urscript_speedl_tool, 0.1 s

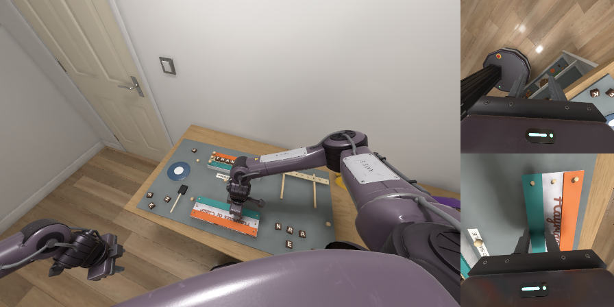R 35 717 267, 0 100 0, -28 0 -96, 30. L -383 667 70, -1 100 -1, -35 1 94, 47. Base. Head -14 50. Camera 1576, 0 77 64, 100 0 0

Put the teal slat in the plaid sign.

speedl(in_tool([0.003, 0.003, 0.022, 0.00, 0.00, 0.00]), a=5) # right
rq_move(255) # right
speedl(in_tool([0.000, 0.000, 0.000, 0.00, 0.00, 0.00]), a=5) # left
rq_move(146) # left
set_base([0.000, 0.000, 0.00])
set_head([0.00, 0.00])
